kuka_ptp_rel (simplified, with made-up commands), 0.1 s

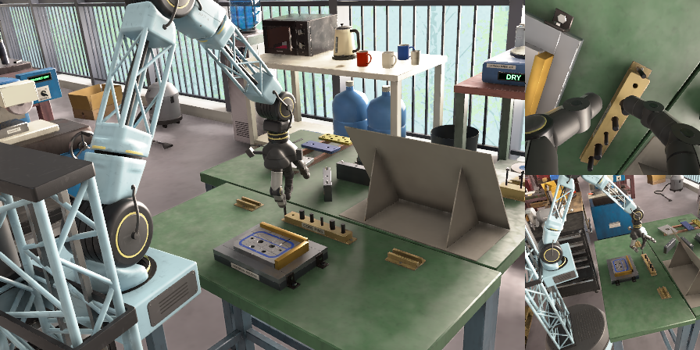R joints -5 27 -10 114 8 38 -23, 655 -24 102, 3 1 -100, 97 24 3, 23, tips 0 -24 176, 30 123 158, 0 22 178, -30 124 157. Torso joints 492. Camera -524 -843 767, 74 56 -38, 57 -82 -9

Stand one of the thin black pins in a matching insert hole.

PTP_REL {A1 -1.39, A2 1.20, A3 -0.81, A4 -1.46, A5 0.61, A6 0.32, A7 4.05}
GRIP(23.3)
